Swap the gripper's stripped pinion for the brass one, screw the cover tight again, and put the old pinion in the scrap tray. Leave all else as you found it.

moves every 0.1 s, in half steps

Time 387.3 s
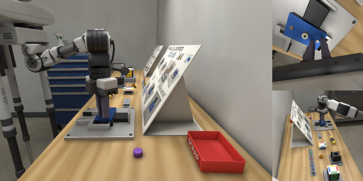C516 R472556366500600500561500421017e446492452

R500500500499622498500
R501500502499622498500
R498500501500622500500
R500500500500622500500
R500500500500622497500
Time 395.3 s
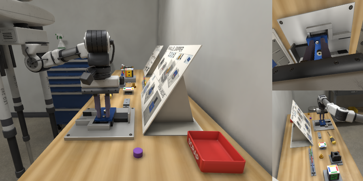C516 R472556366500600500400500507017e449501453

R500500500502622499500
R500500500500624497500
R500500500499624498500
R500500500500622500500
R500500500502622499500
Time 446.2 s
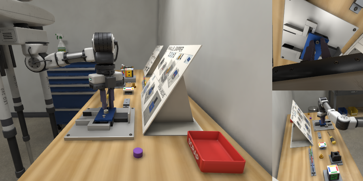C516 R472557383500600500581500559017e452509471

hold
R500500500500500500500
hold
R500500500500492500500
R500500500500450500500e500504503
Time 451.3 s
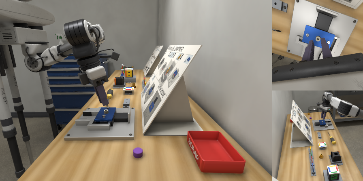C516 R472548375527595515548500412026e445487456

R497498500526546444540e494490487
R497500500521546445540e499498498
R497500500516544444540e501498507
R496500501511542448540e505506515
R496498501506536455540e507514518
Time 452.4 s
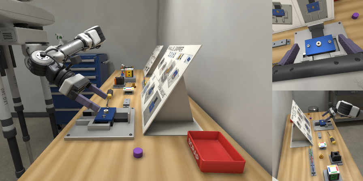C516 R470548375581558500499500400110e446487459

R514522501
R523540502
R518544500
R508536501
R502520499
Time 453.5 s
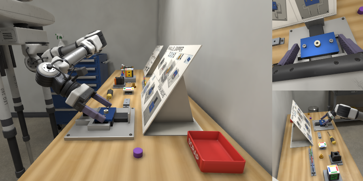C516 R474557375581559500500500400109e447493457

hold
R500498500500500500460
R500498500502500499490
R500498500500500500490
R500496500500500500490
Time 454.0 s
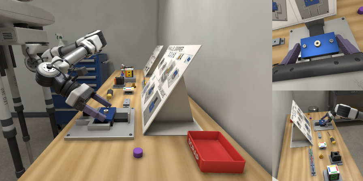C516 R474557375581558500500500400099e447493458

R500494500
R500494500
R500494500
hold
R498496501
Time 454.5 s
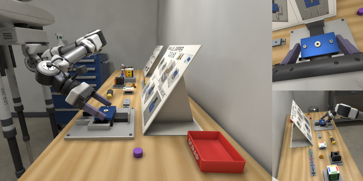C516 R474555375581558500500500400099e447492458

R498494501
R500490500
R500478500
R499466496
R493458477
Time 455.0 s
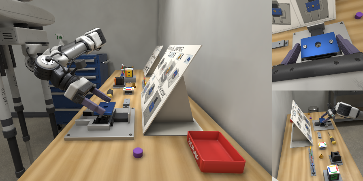C516 R474550374581559500500500400099e447490458

R488460452
R483476422
R478494403
R474504393
R474504390
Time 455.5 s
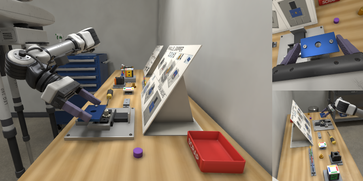C516 R469546351581559501501501400099e443492439

R476504392
R475506395
R475520397
R479536408
R486558441
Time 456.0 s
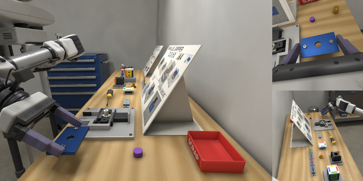C516 R463552325581558501501501400099e432500414

R493568474
R500558494
R502538499
R500526500
R500518500
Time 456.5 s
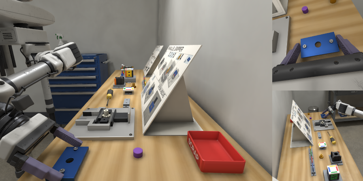C516 R463563324581558500500500400099e430508410

hold
hold
hold
R498502501500500500511
hold
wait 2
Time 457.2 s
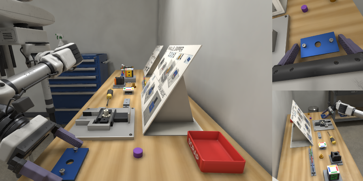C516 R462564324581558500500500400110e430509410

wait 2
R501486502
R501458502
R502430509
R502418524
R507430552
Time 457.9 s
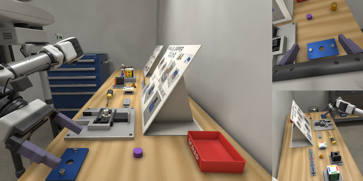C516 R463552326581558500500500400110e432502414

R511458577500502500500e537450574
R513482592
R514494599
R514500599502500499500
R515502600502502499500
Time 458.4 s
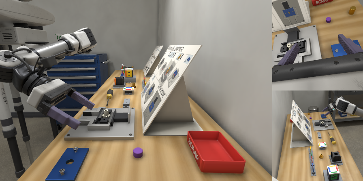C516 R465546347581558499498500400110e441492435

R514502599
R514502596500500500500
R512502585500500500500
R510500567
R507500544
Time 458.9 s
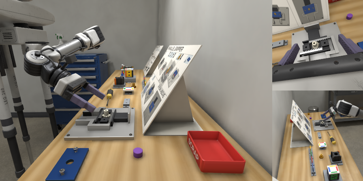C516 R469546371582557497497500400110e446487457

R503502521
hold
hold
hold
R518522500500500500460
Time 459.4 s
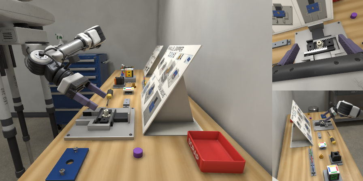C516 R469547375582557498497500400110e446487460

R533542498500500500460
R528550499500500500460
R510540499500502500460
R500522500500502500460
R499508498500500500460
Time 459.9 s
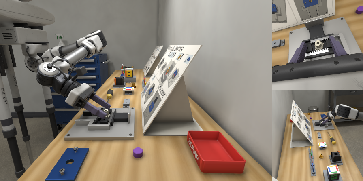C516 R474556375582558497496500400065e448493459

R499500498500500500469
hold
hold
hold
R500500500500500500466
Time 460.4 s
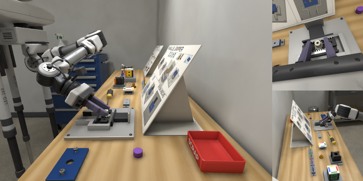C516 R474556375582558497496500400034e448493459

hold
hold
hold
R500492500
R500480500e494482502
R500468500
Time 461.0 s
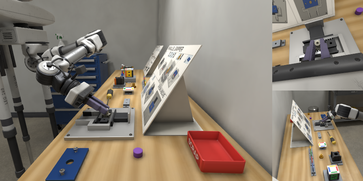C516 R474554375582558497496500400015e447491459

R500462500
R501456502e496486511
R501450502e502500514
R501458502e503508510
R500480500e502508506
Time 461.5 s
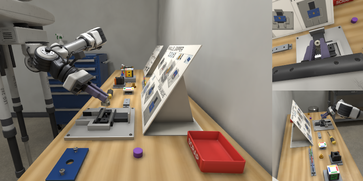C516 R474543375582558497496500400015e447489462

R500494500
hold
hold
B500498500
B500493500
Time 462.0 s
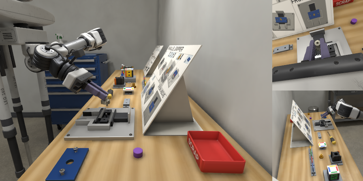C516 R474542375582558497497500400015e447489462

B500486500
B500478500
B500472500
B500467500
B500463500
